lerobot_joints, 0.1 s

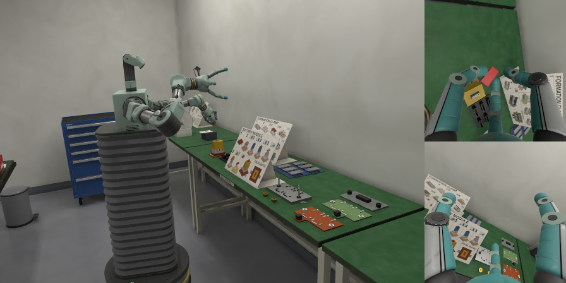R joints 72 66 -35 140 -154 78 -59, 507 -243 1386, 94 32 -7, 33 -94 3, 142, tips 0 -82 147, 71 41 147, -71 41 147. L joints 49 63 -42 101 70 -99 -89, 577 517 1049, 53 36 -76, 63 43 65, 22, tips 0 25 146, 22 -11 149, -6 -4 146. Torso joints 456. Base. Camera 197 -1923 1504, 14 96 -24, 99 -16 -6
{"right_j1.pos": 72.2, "right_j2.pos": 65.7, "right_j3.pos": -34.5, "right_j4.pos": 140.1, "right_j5.pos": -154.5, "right_j6.pos": 78.0, "right_j7.pos": -59.2, "right_grip.pos": 100, "right_thumb_x.pos": 0.0, "right_thumb_y.pos": -81.8, "right_thumb_z.pos": 146.7, "right_index_x.pos": 70.7, "right_index_y.pos": 40.8, "right_index_z.pos": 146.7, "right_middle_x.pos": -70.7, "right_middle_y.pos": 40.8, "right_middle_z.pos": 146.7, "left_j1.pos": 48.7, "left_j2.pos": 63.3, "left_j3.pos": -41.8, "left_j4.pos": 100.6, "left_j5.pos": 69.7, "left_j6.pos": -99.4, "left_j7.pos": -89.0, "left_grip.pos": 16, "left_thumb_x.pos": 0.0, "left_thumb_y.pos": 25.1, "left_thumb_z.pos": 146.1, "left_index_x.pos": 22.2, "left_index_y.pos": -11.5, "left_index_z.pos": 148.7, "left_middle_x.pos": -6.5, "left_middle_y.pos": -3.5, "left_middle_z.pos": 146.1, "t1.pos": 456.5, "forward.pos": 0.0, "left.pos": 0.0, "turn_left.pos": 0.0}

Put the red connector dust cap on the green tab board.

{"right_j1.pos": 72.4, "right_j2.pos": 65.8, "right_j3.pos": -34.5, "right_j4.pos": 140.4, "right_j5.pos": -154.5, "right_j6.pos": 78.3, "right_j7.pos": -59.1, "right_grip.pos": 100, "right_thumb_x.pos": 0.0, "right_thumb_y.pos": -81.8, "right_thumb_z.pos": 146.7, "right_index_x.pos": 70.7, "right_index_y.pos": 40.8, "right_index_z.pos": 146.8, "right_middle_x.pos": -70.7, "right_middle_y.pos": 40.8, "right_middle_z.pos": 146.8, "left_j1.pos": 47.5, "left_j2.pos": 64.0, "left_j3.pos": -42.3, "left_j4.pos": 102.1, "left_j5.pos": 68.8, "left_j6.pos": -96.5, "left_j7.pos": -94.3, "left_grip.pos": 5, "left_thumb_x.pos": 0.0, "left_thumb_y.pos": 25.7, "left_thumb_z.pos": 146.5, "left_index_x.pos": 18.9, "left_index_y.pos": -10.4, "left_index_z.pos": 147.6, "left_middle_x.pos": -1.5, "left_middle_y.pos": -3.7, "left_middle_z.pos": 144.0, "t1.pos": 456.5, "forward.pos": 0.1, "left.pos": -0.1, "turn_left.pos": 0.0}
